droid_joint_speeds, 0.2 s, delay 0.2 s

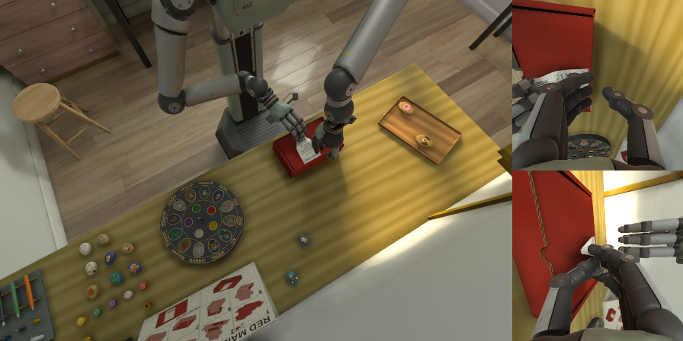R joints 14 32 -85 121 66 -34 13, 464 -28 119, 91 27 -32, 33 0 94, 0, tips 0 -6 144, 23 -4 143, 0 6 148, -23 -4 143. L joints 106 2 -123 82 -59 14 -9, 579 0 155, 10 1 -100, 100 1 10, 14, tips 0 16 145, 23 -15 146, 0 -15 146, -23 -15 147. Torso joints 771. Base. Camera 799 -362 976, -31 13 -94, 48 88 -4

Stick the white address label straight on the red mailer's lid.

[0.00, 0.00, 0.00, -0.01, -0.01, 0.00, 0.01, 1.00, 0.000, 0.000, 0.000, 0.000, 0.000, 0.000, 0.000, 0.000, 0.000, 0.000, 0.000, 0.000, -0.02, -0.01, -0.01, -0.05, 0.00, 0.02, -0.02, 0.89, 0.000, 0.000, 0.000, 0.000, 0.000, 0.000, 0.000, 0.000, 0.000, 0.000, 0.000, 0.000, -0.001, 0.000, 0.000, 0.00]
